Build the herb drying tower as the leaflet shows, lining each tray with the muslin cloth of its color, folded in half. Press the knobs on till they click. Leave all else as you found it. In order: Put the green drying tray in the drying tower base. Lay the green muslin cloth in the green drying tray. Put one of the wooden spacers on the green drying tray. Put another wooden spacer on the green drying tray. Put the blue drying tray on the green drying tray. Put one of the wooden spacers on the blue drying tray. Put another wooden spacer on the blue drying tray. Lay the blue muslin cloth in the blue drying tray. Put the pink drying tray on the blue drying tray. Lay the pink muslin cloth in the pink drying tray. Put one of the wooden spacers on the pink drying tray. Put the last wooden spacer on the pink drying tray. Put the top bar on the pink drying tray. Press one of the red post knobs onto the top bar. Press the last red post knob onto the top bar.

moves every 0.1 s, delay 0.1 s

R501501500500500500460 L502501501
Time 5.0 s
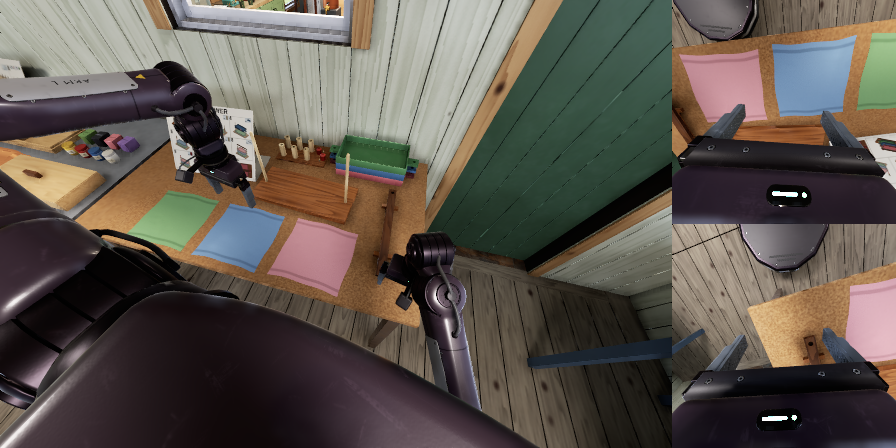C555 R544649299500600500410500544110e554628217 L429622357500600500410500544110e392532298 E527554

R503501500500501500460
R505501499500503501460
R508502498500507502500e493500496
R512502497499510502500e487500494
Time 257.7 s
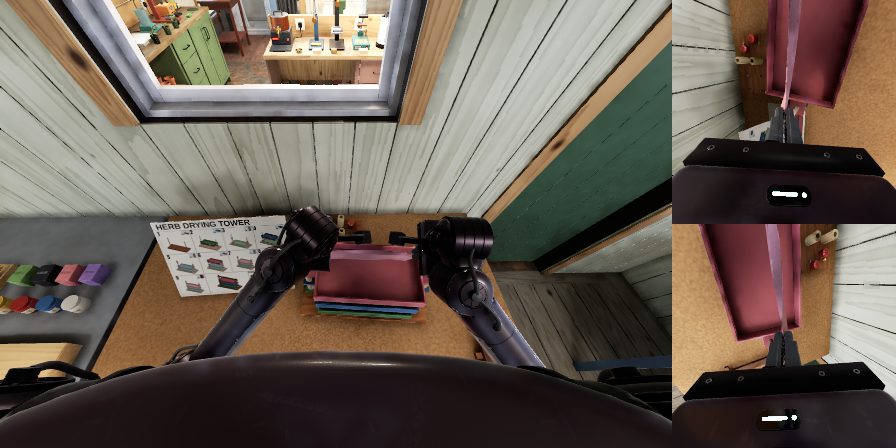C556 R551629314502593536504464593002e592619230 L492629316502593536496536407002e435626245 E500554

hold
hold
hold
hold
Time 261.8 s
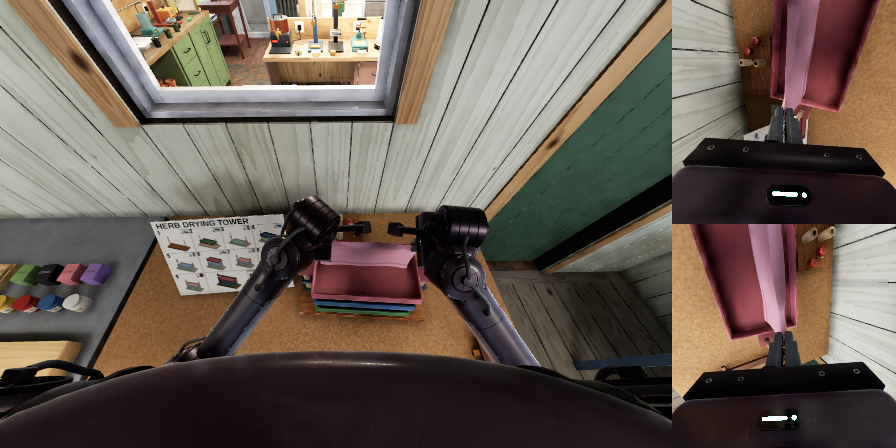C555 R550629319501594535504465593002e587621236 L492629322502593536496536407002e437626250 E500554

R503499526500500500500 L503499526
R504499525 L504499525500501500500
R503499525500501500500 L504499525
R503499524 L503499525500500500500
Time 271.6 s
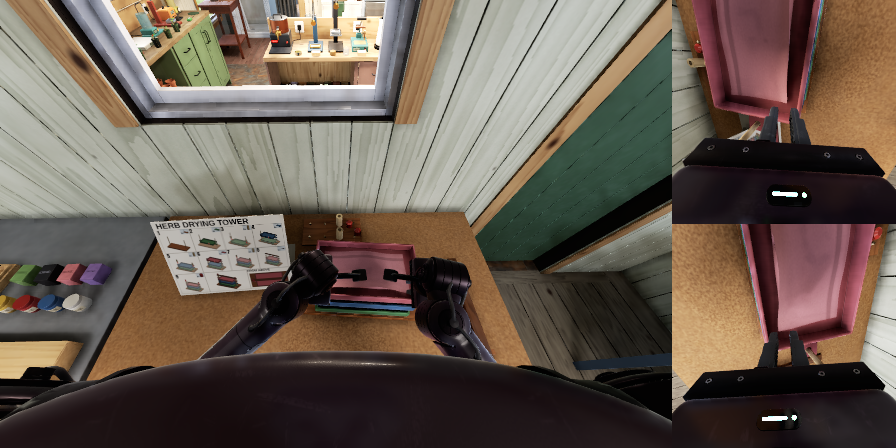C555 R551654302502597526505474596016e585618211 L491653303502597526495526403016e423625233 E500554

R495494507501491497500 L473499487497498501500
R495495509502491497500 L473499487497499501500
R496496509501492498500 L473499487497499500500
R496496508501492498500 L473500486497498500500
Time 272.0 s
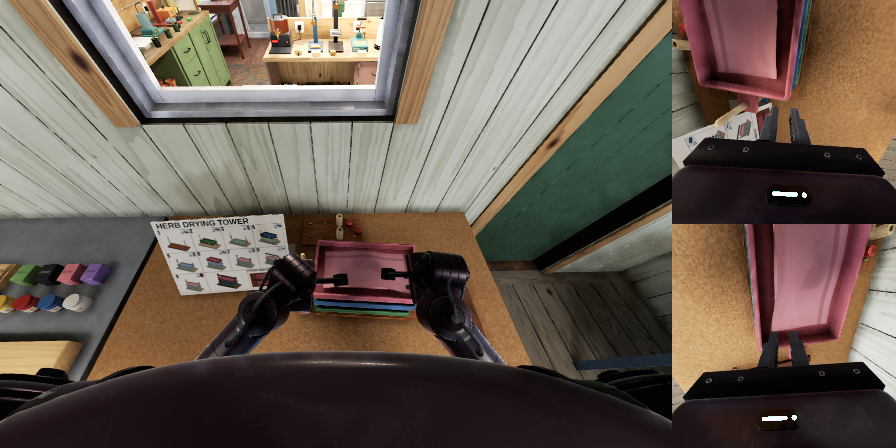C555 R549651305502596528492473596016e587619216 L480652298501598521497521402016e420623223 E500554

R496496508501492498500 L473500486497498501500
R496496508501491498500 L473499487497499501500
R495496509502491498500 L473500487497499500500
R495495509502492498500 L473502487497499500500
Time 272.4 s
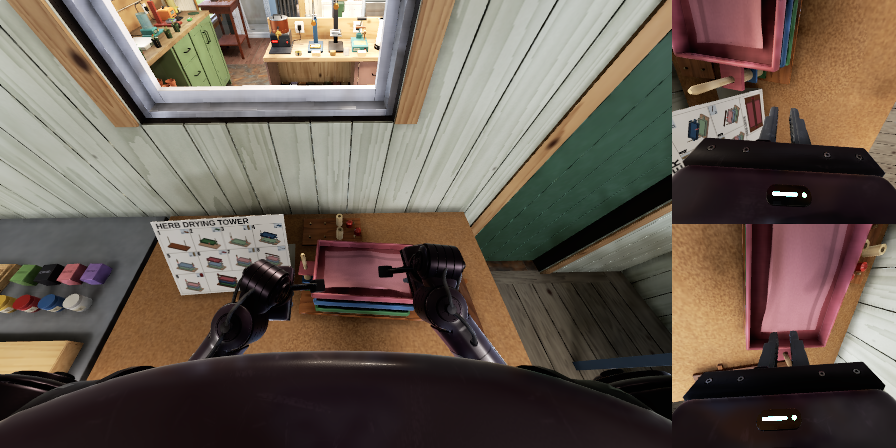C555 R548650309502596529481472594016e584621219 L469652293501599517499517401016e420620210 E500554

R496495508501492498500 L474504488497499501500
R496496508501492498500 L474505489498499501500
R496496509501492498500 L473506489498500500500
R496496509501492498500 L473506489497500500500
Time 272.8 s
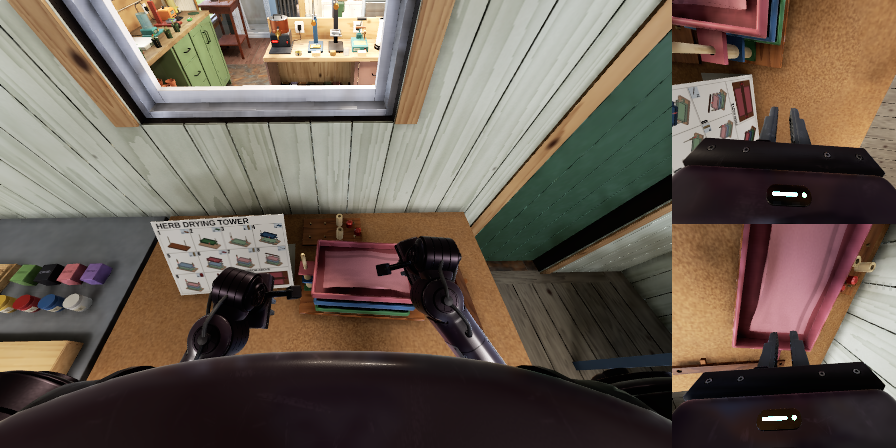C555 R546648314501595531466471590016e582622222 L456654287500599512500512401016e424616198 E500554

R496496508502491498500 L474506489497500501500
R496496508502491498500 L474506490497500501500
R496496507501493498500 L477505491
R497497506501494498500 L481505492498500501500
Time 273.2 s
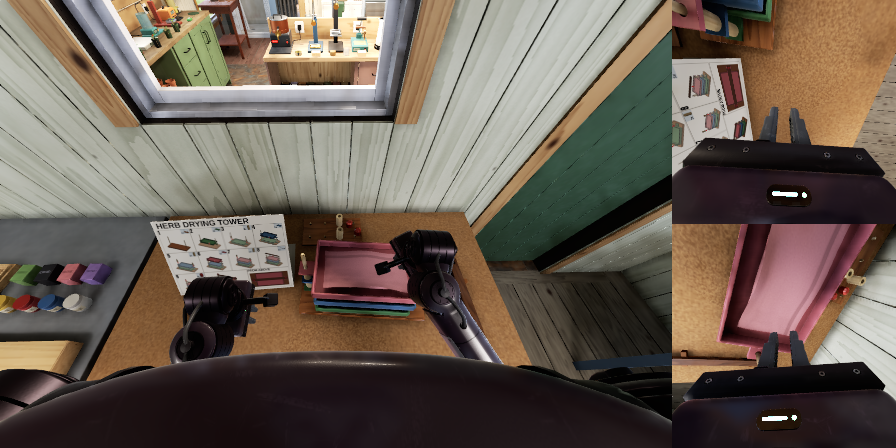C555 R544646318499594533454470584016e579624225 L444657283501600508500508400016e436613190 E500554

R498498504501496499500 L486503494
R498498502501498499500 L491502496e513499499
L496501497500500500500e509500500
R500499499500499500500
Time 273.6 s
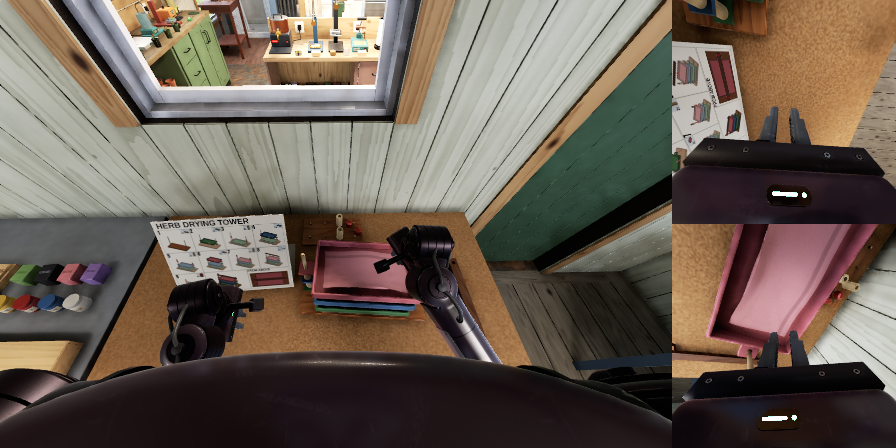C555 R543646320499594534448471580016e578624227 L438658281500600506500506400016e443612188 E500554

L500499499
hold
hold
R500500501
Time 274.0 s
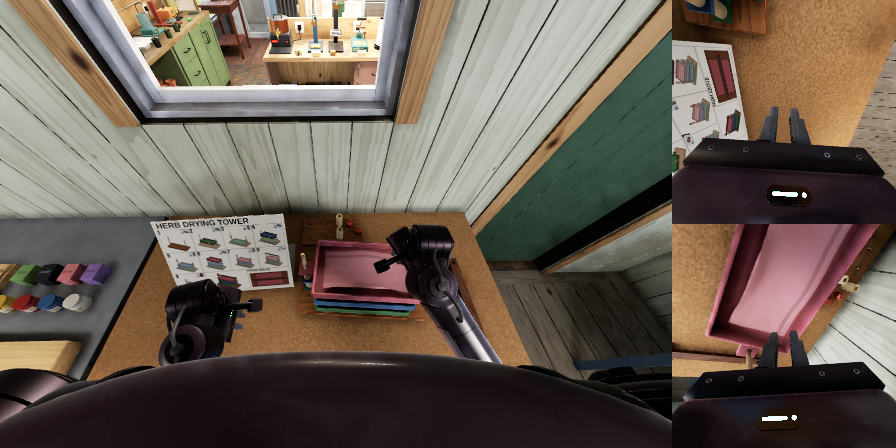C555 R543645321499594534447471580016e578624227 L438658280500600506500506400016e444612188 E500554

R498501506501498498500
R495503514503494496500
R493504522504491494500
R489505529506488493500
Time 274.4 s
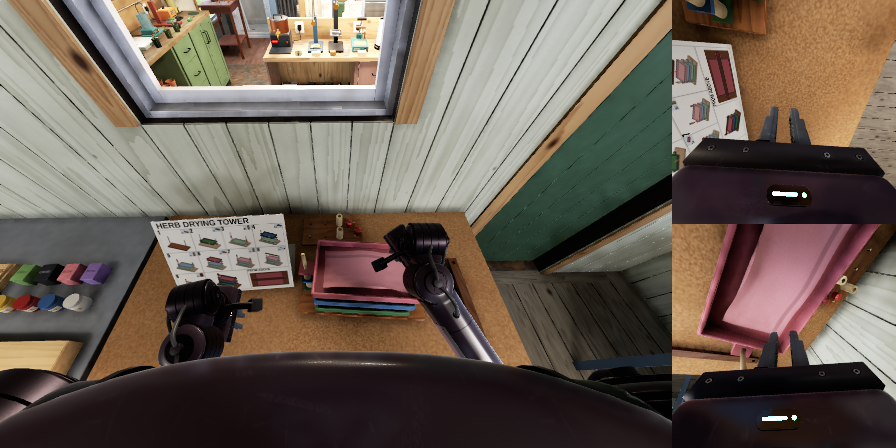C555 R542646324501593536443471577016e578625230 L438658281500600506500506400016e443612188 E500554

R484505536507485491500
R479505541508482490500
R475505545508479489500
R469505548509477489500e490497532
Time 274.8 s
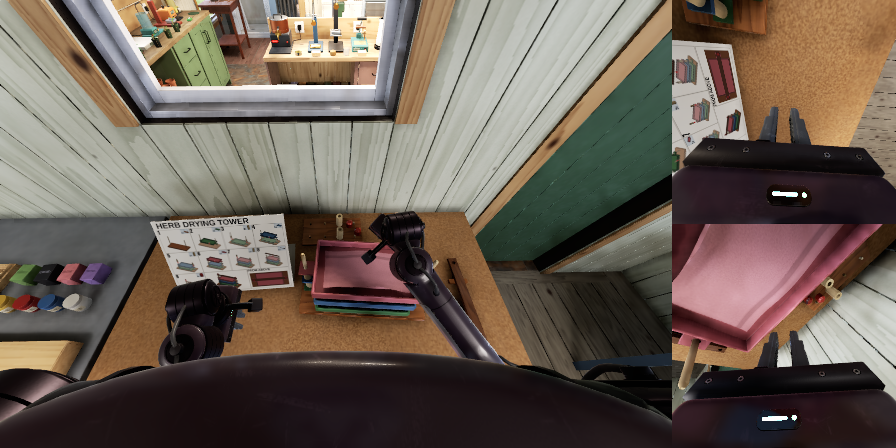C555 R535649340504589545424473559016e576625241 L438658280500600506500506400016e443612188 E500554

R464505548509474489500e492494536
R461506547508471489500e490491539
R458506544507469489500e488488541
R457506539506469490500e488485542
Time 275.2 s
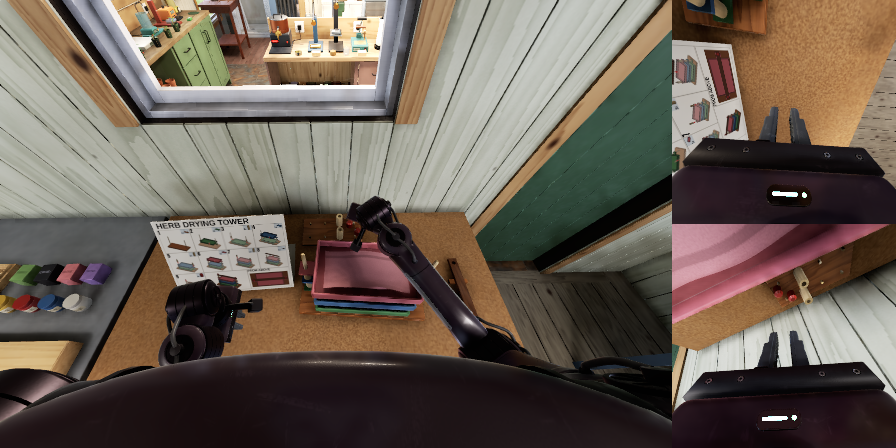C555 R520652361500583556404484522016e572623258 L438658280500600506500506400016e444612187 E500554

R459506533504468490500e489481542
R463507526501468491500e489477541
R470507520499470491500e489474540
R478506513497472492500e489472537
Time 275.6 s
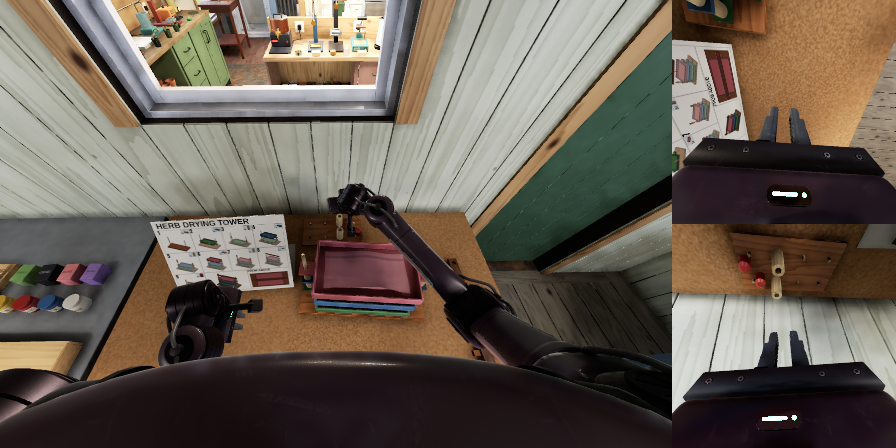C555 R502655377485581557403500475016e567614276 L438658280500600506500506400016e444612187 E500554

R486505508495474493500e490470534
R494503503493476493500e490469531
R501500499492480494500e490469527
R507496497491483495500e491469524
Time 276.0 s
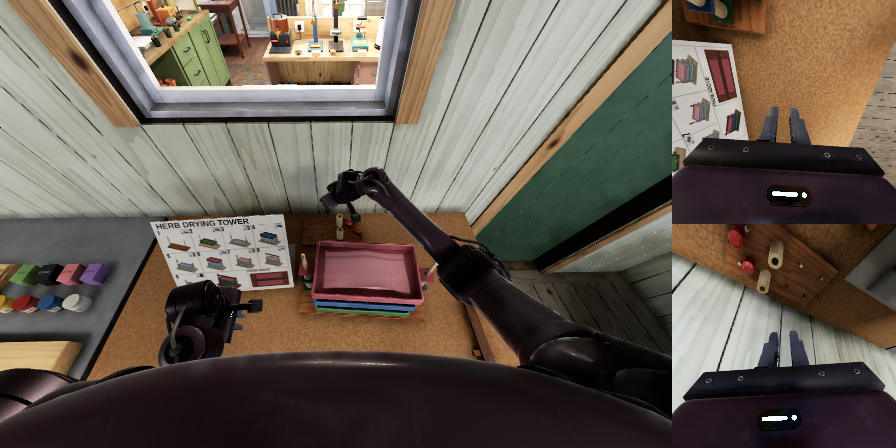C555 R495658381475586544421508439016e563601291 L438658280500600506500506400016e444612187 E500554

R510494495491486495500e491471520
R512492494492489496500e492474516
R512492494493492497500e493477513
R511492494494494498500e493481510
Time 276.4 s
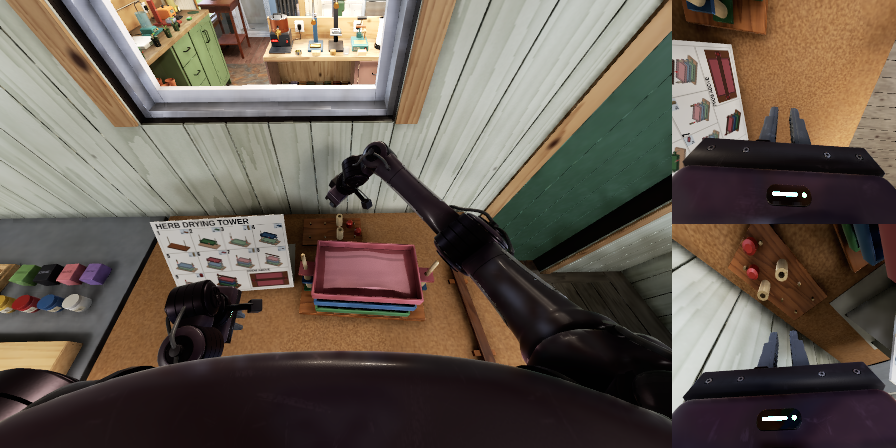C556 R499656380474593527437504422016e560590299 L438658280500600506500506400016e444612187 E500554

R508493494495496499500e494486507
R505495496497498499500
hold
R501498498
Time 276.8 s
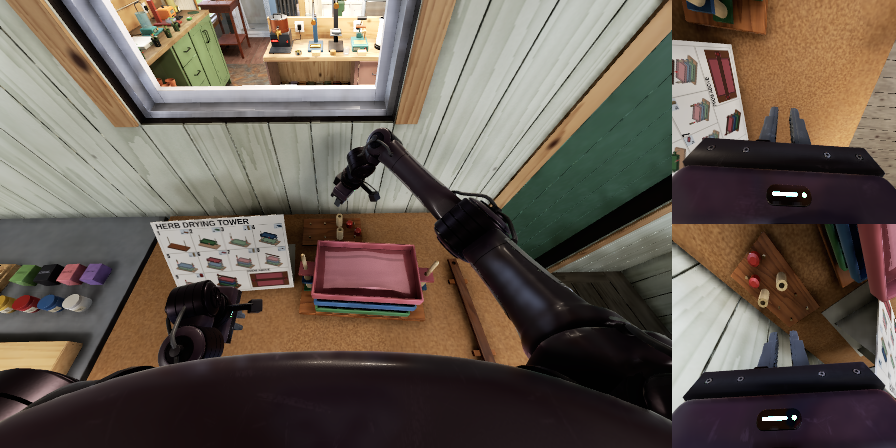C556 R502654379475595518442500418016e559584302 L438658280500600506500506400016e444612187 E500554

hold
hold
hold
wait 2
R502499498
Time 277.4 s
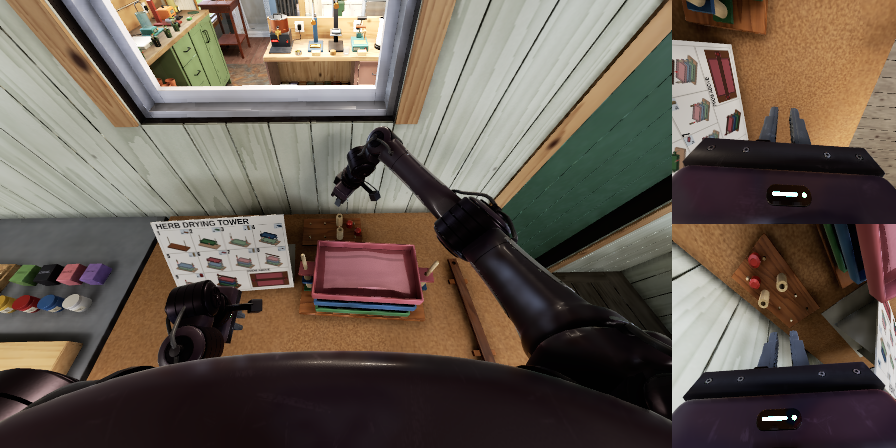C556 R503654378475595518442500418016e559584302 L438658280500600506500506400016e444612187 E500554

hold
hold
hold
R500518498500499500526
